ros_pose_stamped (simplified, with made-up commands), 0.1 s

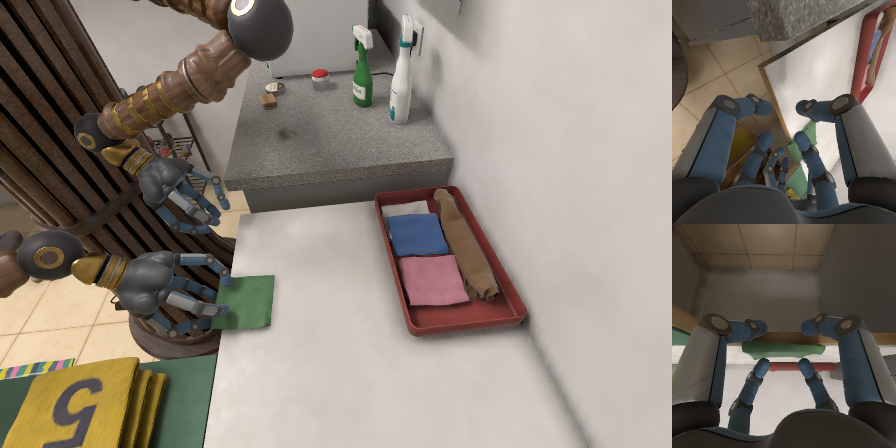R 451 -233 831, 63 30 -72, 15 86 49, 72, tips 0 -46 179, 46 0 178, 0 46 178, -45 0 179. L 345 -54 885, 67 6 -74, 46 75 47, 53, tips 0 37 179, 37 0 179, 0 -36 179, -37 0 179. Base. Camera 834 -444 1419, -26 62 -74, 94 33 -5
right_pose: {position: {x: 0.4506, y: -0.2328, z: 0.8308}, orientation: {x: 0.154, y: 0.914, z: 0.216, w: 0.306}}
right_gripper: {position: 0.0720}
right_thumb: {thumb_x: 0.0000, thumb_y: -0.0458, thumb_z: 0.1788}
right_index: {index_x: 0.0458, index_y: 0.0001, index_z: 0.1785}
right_middle: {middle_x: 0.0001, middle_y: 0.0458, middle_z: 0.1785}
right_ring: {ring_x: -0.0454, ring_y: 0.0000, ring_z: 0.1788}
left_pose: {position: {x: 0.3448, y: -0.0538, z: 0.8847}, orientation: {x: 0.317, y: 0.878, z: 0.152, w: 0.326}}
left_gripper: {position: 0.0535}
left_thumb: {thumb_x: 0.0000, thumb_y: 0.0367, thumb_z: 0.1792}
left_index: {index_x: 0.0368, index_y: 0.0000, index_z: 0.1786}
left_middle: {middle_x: 0.0003, middle_y: -0.0363, middle_z: 0.1790}
left_ring: {ring_x: -0.0366, ring_y: -0.0001, ring_z: 0.1790}
base: {forward: 0.0000, left: 0.0000, turn_left: 0.000}

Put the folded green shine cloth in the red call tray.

right_pose: {position: {x: 0.4515, y: -0.2312, z: 0.8293}, orientation: {x: 0.154, y: 0.912, z: 0.221, w: 0.309}}
right_gripper: {position: 0.0723}
right_thumb: {thumb_x: 0.0000, thumb_y: -0.0453, thumb_z: 0.1792}
right_index: {index_x: 0.0462, index_y: 0.0001, index_z: 0.1786}
right_middle: {middle_x: 0.0001, middle_y: 0.0461, middle_z: 0.1786}
right_ring: {ring_x: -0.0449, ring_y: 0.0000, ring_z: 0.1782}
left_pose: {position: {x: 0.3448, y: -0.0537, z: 0.8847}, orientation: {x: 0.317, y: 0.878, z: 0.152, w: 0.326}}
left_gripper: {position: 0.0533}
left_index: {index_x: 0.0369, index_y: 0.0000, index_z: 0.1786}
left_middle: {middle_x: 0.0003, middle_y: -0.0359, middle_z: 0.1790}
left_ring: {ring_x: -0.0367, ring_y: -0.0001, ring_z: 0.1790}
base: {forward: -0.0002, left: 0.0000, turn_left: 0.000}
